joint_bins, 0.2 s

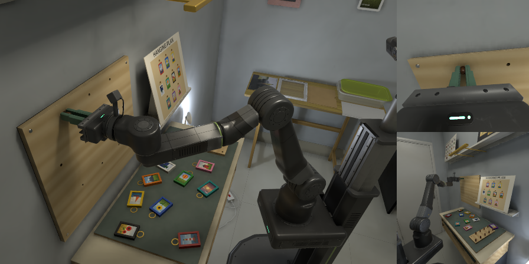R joints -15 40 55 -97 39 99, 840 80 525, 92 -39 1, -39 -92 0, 11. Torso joints 419. Base. Camera 574 741 953, -10 -80 -59, -100 8 6

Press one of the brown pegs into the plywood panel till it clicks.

127 126 131 127 129 129 24 128 128 128 128
